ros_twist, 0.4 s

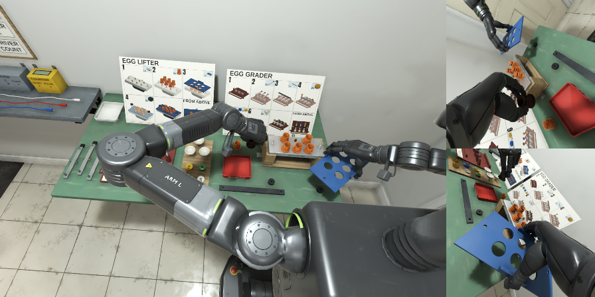R 357 -132 160, 9 8 -99, 70 71 12, 96, tips 15 -21 118, 21 110 122, 4 106 126, -12 105 122, -28 102 103. L 418 195 178, 41 -3 -91, 7 100 0, 21, tips 14 -28 124, 24 -64 126, 6 -65 125, -10 -42 56, -22 -42 51. Base. Camera -103 303 842, 58 0 -81, 6 -100 4

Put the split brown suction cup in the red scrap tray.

right_twist: {linear: {x: -0.002, y: 0.001, z: 0.001}, angular: {x: 0.00, y: 0.00, z: 0.00}}
right_gripper: {position: 0.096}
right_thumb: {thumb_x: 0.000, thumb_y: 0.000, thumb_z: 0.000}
right_index: {index_x: 0.000, index_y: 0.000, index_z: 0.000}
right_middle: {middle_x: 0.000, middle_y: 0.000, middle_z: 0.000}
right_ring: {ring_x: 0.000, ring_y: 0.000, ring_z: 0.000}
right_little: {little_x: 0.000, little_y: 0.000, little_z: 0.000}
left_twist: {linear: {x: -0.036, y: 0.084, z: -0.210}, angular: {x: 0.00, y: -0.01, z: 0.17}}
left_gripper: {position: 0.006}
left_thumb: {thumb_x: 0.000, thumb_y: 0.000, thumb_z: 0.000}
left_index: {index_x: 0.000, index_y: 0.000, index_z: 0.000}
left_middle: {middle_x: 0.000, middle_y: 0.000, middle_z: 0.000}
left_ring: {ring_x: 0.000, ring_y: 0.000, ring_z: 0.000}
left_little: {little_x: 0.000, little_y: 0.000, little_z: 0.000}
cmd_vel: {linear: {x: 0.000, y: 0.000}, angular: {z: 0.000}}
